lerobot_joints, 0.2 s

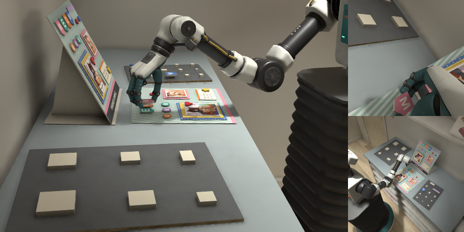R joints 48 -10 82 4 -90 -18, 644 -115 60, 0 0 -100, 92 40 0, 35, tips 15 22 124, 24 72 125, 6 73 125, -10 43 56, -22 42 51. Torso joints 273. Base. Camera 876 1026 506, -25 -89 -39, -97 25 4
{"j1.pos": 47.8, "j2.pos": -10.4, "j3.pos": 82.2, "j4.pos": 3.6, "j5.pos": -89.7, "j6.pos": -18.0, "grip.pos": 37, "thumb_x.pos": 15.0, "thumb_y.pos": 22.4, "thumb_z.pos": 123.9, "index_x.pos": 23.7, "index_y.pos": 72.2, "index_z.pos": 125.4, "middle_x.pos": 6.3, "middle_y.pos": 72.9, "middle_z.pos": 125.5, "ring_x.pos": -10.0, "ring_y.pos": 42.8, "ring_z.pos": 56.0, "little_x.pos": -22.1, "little_y.pos": 42.1, "little_z.pos": 50.7, "t1.pos": 273.2, "forward.pos": 0.0, "left.pos": 0.0, "turn_left.pos": 0.0}

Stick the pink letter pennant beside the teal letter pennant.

{"j1.pos": 46.2, "j2.pos": -10.3, "j3.pos": 81.4, "j4.pos": 3.7, "j5.pos": -87.3, "j6.pos": -18.4, "grip.pos": 21, "thumb_x.pos": 14.9, "thumb_y.pos": 30.4, "thumb_z.pos": 122.3, "index_x.pos": 23.6, "index_y.pos": 69.6, "index_z.pos": 124.4, "middle_x.pos": 6.3, "middle_y.pos": 68.1, "middle_z.pos": 124.1, "ring_x.pos": -10.1, "ring_y.pos": 43.1, "ring_z.pos": 56.0, "little_x.pos": -21.7, "little_y.pos": 42.1, "little_z.pos": 50.6, "t1.pos": 273.2, "forward.pos": 0.0, "left.pos": 0.0, "turn_left.pos": 0.0}
